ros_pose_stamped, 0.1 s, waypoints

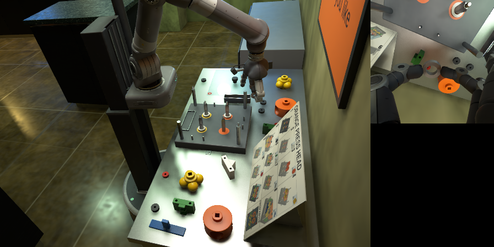R 557 -87 186, 1 -1 -100, -23 97 -1, 31, tips 0 -29 158, 30 106 171, 0 25 160, -30 106 171. Base. Camera 503 -1075 863, -21 75 -63, 98 16 -14
pose: {position: {x: 0.5573, y: -0.0866, z: 0.1859}, orientation: {x: -0.114, y: 0.993, z: -0.006, w: 0.006}}
gripper: {position: 0.0305}
thumb: {thumb_x: 0.0000, thumb_y: -0.0289, thumb_z: 0.1578}
index: {index_x: 0.0303, index_y: 0.1062, index_z: 0.1705}
middle: {middle_x: 0.0000, middle_y: 0.0249, middle_z: 0.1597}
ring: {ring_x: -0.0303, ring_y: 0.1062, ring_z: 0.1705}
base: {forward: 0.0000, left: 0.0000, turn_left: 0.000}

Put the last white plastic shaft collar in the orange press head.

pose: {position: {x: 0.5084, y: -0.1083, z: 0.1918}, orientation: {x: -0.053, y: 0.999, z: -0.002, w: 0.003}}
gripper: {position: 0.0163}
thumb: {thumb_x: 0.0000, thumb_y: -0.0265, thumb_z: 0.1570}
index: {index_x: 0.0303, index_y: 0.1060, index_z: 0.1707}
middle: {middle_x: 0.0000, middle_y: 0.0221, middle_z: 0.1584}
ring: {ring_x: -0.0303, ring_y: 0.1059, ring_z: 0.1707}
base: {forward: 0.0001, left: 0.0000, turn_left: -0.001}
